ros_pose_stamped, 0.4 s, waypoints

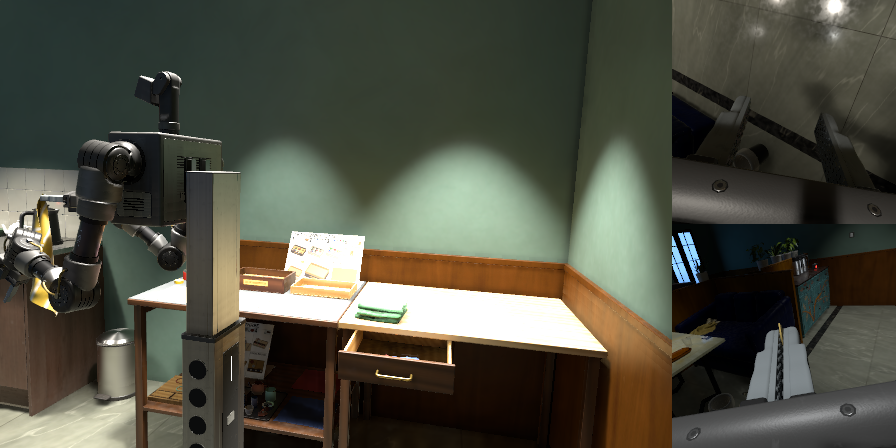R 576 -18 1286, 86 50 3, 50 -86 6, 2. L 537 196 997, 55 -2 -84, -84 -2 -55, 56. Base. Camera -867 1320 1423, 26 -96 -12, -96 -26 3
right_pose: {position: {x: 0.5762, y: -0.0176, z: 1.2860}, orientation: {x: -0.667, y: -0.200, z: -0.698, w: 0.167}}
right_gripper: {position: 0.0024}
left_pose: {position: {x: 0.5365, y: 0.1958, z: 0.9971}, orientation: {x: -0.681, y: 0.675, z: -0.211, w: 0.192}}
left_gripper: {position: 0.0555}
base: {forward: 0.0000, left: 0.0000, turn_left: 0.000}

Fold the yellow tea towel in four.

right_pose: {position: {x: 0.5764, y: -0.0196, z: 1.2858}, orientation: {x: -0.666, y: -0.200, z: -0.698, w: 0.168}}
right_gripper: {position: 0.0028}
left_pose: {position: {x: 0.5376, y: 0.1945, z: 0.9970}, orientation: {x: -0.681, y: 0.675, z: -0.210, w: 0.192}}
base: {forward: -0.0033, left: 0.0000, turn_left: 0.024}
